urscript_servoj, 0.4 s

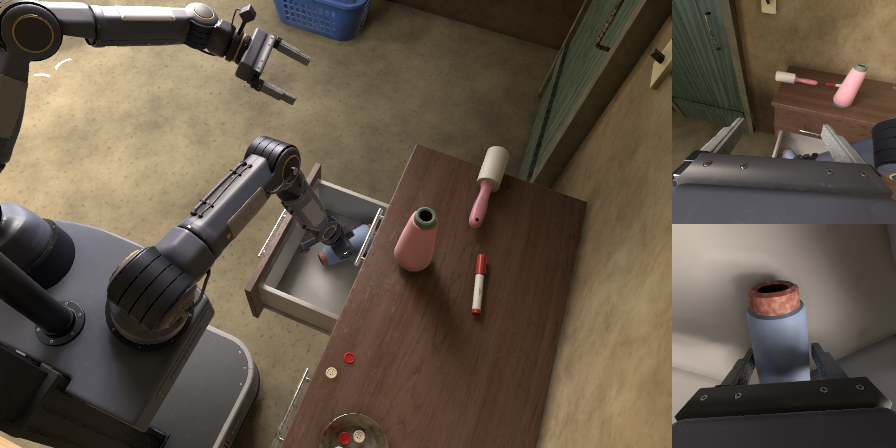R joints 10 93 -32 70 -161 6 -164, 536 -381 560, 32 -27 -91, 65 76 0, 77. L joints -26 58 -3 65 61 43 82, 600 -209 1091, 16 -90 -41, -98 -18 0, 110. Torso joints 543. Camera -133 -592 1879, 47 18 -86, 39 -92 3
servoj([0.1675, 1.6152, -0.5565, 1.2175, -2.8121, 0.1129, -2.8574]) # right
rq_move(76) # right
servoj([-0.4508, 1.0084, -0.0440, 1.1271, 1.0602, 0.7497, 1.4294]) # left
rq_move(0) # left
set_torso([0.543])

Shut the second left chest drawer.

servoj([0.1686, 1.6144, -0.5553, 1.2200, -2.8134, 0.1155, -2.8580]) # right
rq_move(38) # right
